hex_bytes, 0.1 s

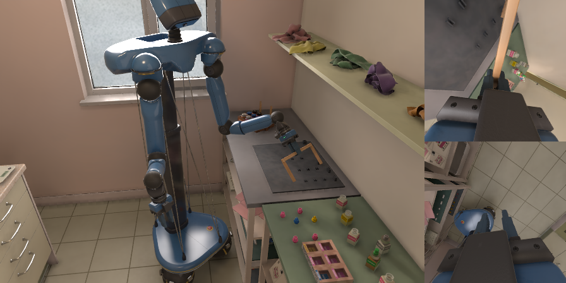R -219 988 1009, 18 98 -7, -66 7 -74, 30. L 450 909 1437, 46 70 -54, 46 -71 -53, 13. Base. Camera 1947, -1 50 87, 100 2 0

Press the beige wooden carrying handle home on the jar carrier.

74888A7B679879B80DAD5800800800800800800FFE800800800
